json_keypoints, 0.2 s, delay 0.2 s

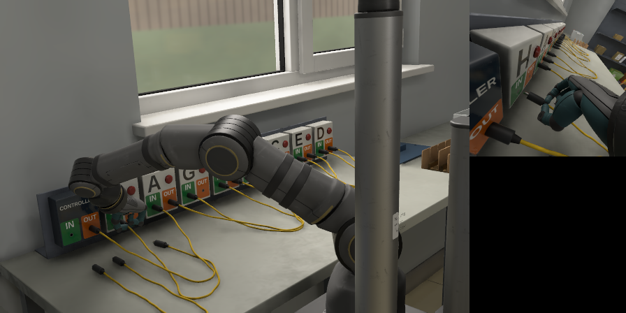R 587 132 45, 41 -5 -91, -12 -99 0, 0, tips 15 30 90, 16 44 91, 6 37 53. Base. Camera -392 691 487, 71 -65 -25, -68 -73 -6
{"arm": {"points": [537.2, 137.7, 154.1, 587.8, 141.4, 44.9, 585.4, 121.6, 45.0], "thumb": [14.6, 30.0, 89.9], "index": [16.3, 43.9, 90.8], "middle": [5.5, 37.4, 53.3]}, "base": [0.0, 0.0, 0.000]}

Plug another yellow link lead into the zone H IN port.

{"arm": {"points": [542.4, 138.4, 151.5, 593.2, 142.1, 42.4, 590.8, 122.3, 42.5], "thumb": [15.7, 39.5, 85.1], "index": [17.8, 34.6, 85.2], "middle": [5.5, 37.4, 53.2]}, "base": [0.2, 0.0, 0.000]}
